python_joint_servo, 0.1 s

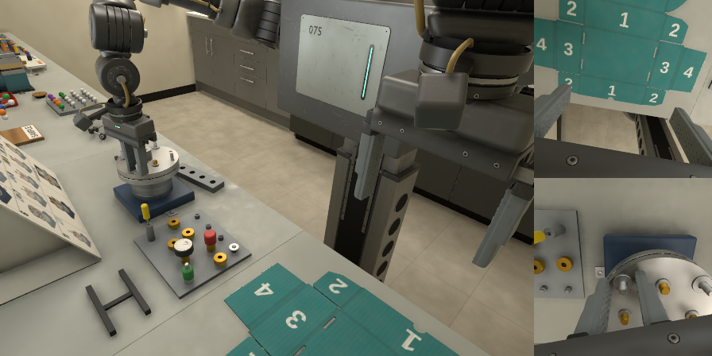R joints 112 31 -120 113 -66 11 -27, 491 -236 128, 0 0 -100, 28 -96 0, 28. L joints -26 139 40 121 -67 37 157, 424 346 323, 0 0 -100, 0 -100 0, 110. Torso joints 752. Base. Camera 697 438 517, -56 -63 -53, -76 65 3
right.servo_j([1.957, 0.545, -2.099, 1.968, -1.149, 0.185, -0.479])
right.gripper.move(0.028)
left.servo_j([-0.455, 2.430, 0.703, 2.104, -1.172, 0.653, 2.737])
left.gripper.move(0.110)
torso.move(0.752)
base.move(0.000, 0.000, 0.000)

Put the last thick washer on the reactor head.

right.servo_j([1.973, 0.546, -2.092, 1.971, -1.158, 0.201, -0.477])
right.gripper.move(0.035)
left.servo_j([-0.455, 2.429, 0.703, 2.106, -1.172, 0.653, 2.737])
